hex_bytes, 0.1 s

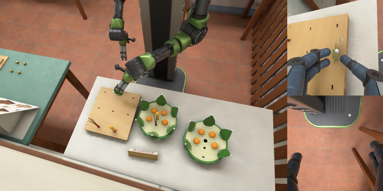R -210 971 821, 0 100 1, -16 1 -99, 126, tips 0 -75 146, 12 74 147, -12 74 147. L -198 827 443, -57 80 -20, 24 40 89, 18, tips 0 18 145, 12 -17 146, -12 -16 147. Base. Camera 1713, -8 90 43, 100 9 0

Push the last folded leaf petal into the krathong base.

80080080080080080000080080080080080080080080080080280A846800800800EDF8007F180080080F800800800800800800800
